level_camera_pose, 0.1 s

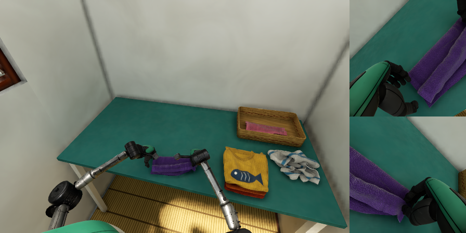R 72 808 586, -3 100 -1, 4 1 100, 0, tips 17 44 122, 20 60 126, 4 59 125, -12 53 122, -28 55 109. L -163 789 598, -1 100 -3, -32 -3 -95, 44, tips 15 -17 124, 21 -76 125, 4 -77 125, -13 -77 122, -27 -79 110. Base. Camera 1651, -2 62 78, 100 4 0
R518702397497600499504501600000t500500500i500500500m500500500r500500500l500500500 L459697400499600497468497405044t500500500i500500500m500500500r500500500l500500500 B500500500

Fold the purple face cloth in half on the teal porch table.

R518701397497600499504501600000t502521489i499482493m500492496r500501500 L459697399499600497468497405044
